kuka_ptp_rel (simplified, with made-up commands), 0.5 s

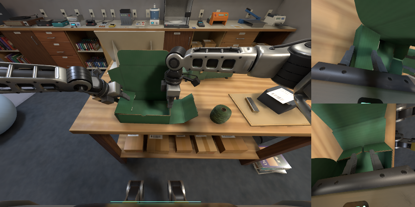R joints 91 24 -99 93 91 -82 -20, 449 -67 75, -1 0 -100, -100 3 1, 36. L joints 103 55 -120 117 -110 41 74, 465 160 76, 41 -34 -85, -3 -93 36, 47. Torso joints 390. Base. Head 0 49. Camera 117 0 440, 66 0 -75, 0 -100 0

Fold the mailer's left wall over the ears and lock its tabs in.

R: PTP_REL {A1 0.01, A2 -0.07, A3 0.02, A4 -0.13, A5 0.05, A6 -0.05, A7 -0.06}
R: GRIP(37.4)
L: PTP_REL {A1 -0.89, A2 -14.74, A3 -3.56, A4 -2.36, A5 -9.96, A6 16.33, A7 10.55}
L: GRIP(24.3)
